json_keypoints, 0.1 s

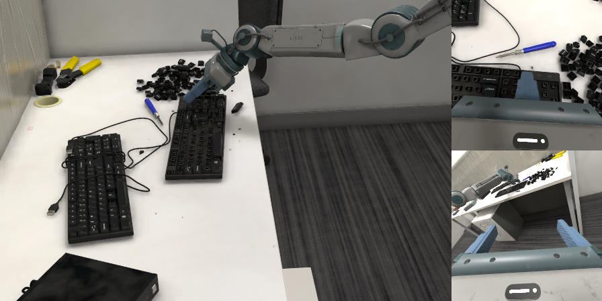R 548 -344 952, 43 85 -30, 76 -52 -39, 110. L 889 401 793, 62 42 -66, 56 -83 0, 0. Camera -179 1708 1519, 53 -71 -46, -82 -58 -4
{"right": {"points": [496.2, -445.7, 988.0, 498.9, -309.7, 977.6, 597.1, -377.6, 926.4]}, "left": {"points": [815.4, 350.5, 872.4, 895.1, 393.1, 792.8, 883.8, 409.6, 792.8]}}

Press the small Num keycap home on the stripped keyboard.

{"right": {"points": [496.4, -445.8, 988.0, 499.0, -309.8, 977.6, 597.2, -377.7, 926.2]}, "left": {"points": [815.8, 350.9, 863.7, 895.1, 393.1, 783.5, 883.5, 410.0, 783.6]}}
